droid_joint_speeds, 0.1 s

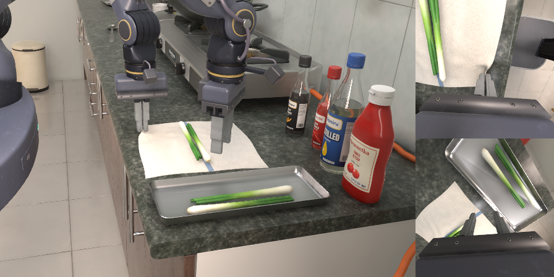R joints -17 45 -11 87 -15 52 52, 524 -134 75, 0 0 -100, -53 -85 0, 41. L joints -10 43 8 115 -46 36 -30, 400 97 13, 2 0 -100, -100 -5 -2, 2. Torso joints 510. Base. Camera 316 -857 425, 22 88 -42, 97 -22 5

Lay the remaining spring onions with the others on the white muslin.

[0.50, -0.17, 0.26, -0.09, -0.21, 0.16, -1.37, 0.63, 0.00, 0.00, 0.00, 0.00, 0.00, 0.00, 0.00, 0.96, 0.000, 0.000, 0.000, 0.00]
